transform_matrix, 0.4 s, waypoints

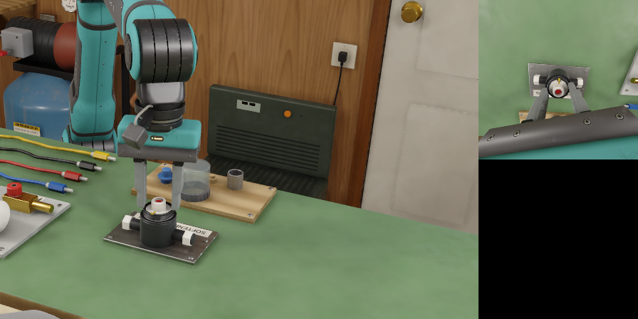R 897 -94 74, 0 0 -100, -47 -88 0, 39. Camera 1758 -391 566, -81 40 -42, 42 91 6
matrix: 0.882 -0.471 0.001 0.897 -0.471 -0.882 -0.004 -0.094 0.003 0.003 -1.000 0.074; gripper: 0.039

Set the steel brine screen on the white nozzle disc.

matrix: 0.882 -0.471 0.002 0.895 -0.471 -0.882 -0.004 -0.092 0.003 0.003 -1.000 0.089
